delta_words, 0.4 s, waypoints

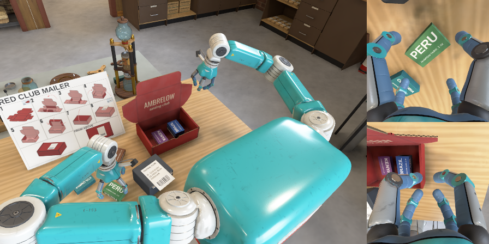R 122 617 838, -20 97 13, 95 23 -23, 27, tips 0 -20 123, 20 0 123, 0 20 123, -20 0 123. L -201 789 436, 0 100 0, 88 0 -48, 102, tips 0 58 123, 57 0 124, 0 -57 124, -57 0 123. Base. Camera 861, 5 71 70, 100 -8 0

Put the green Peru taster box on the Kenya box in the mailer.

R right 0 open 1t500500500i500500500m500500500r500500500 L left 1 down 29 away 1 ccw 1t500500500i500500500m500500500r500500500 B500500500
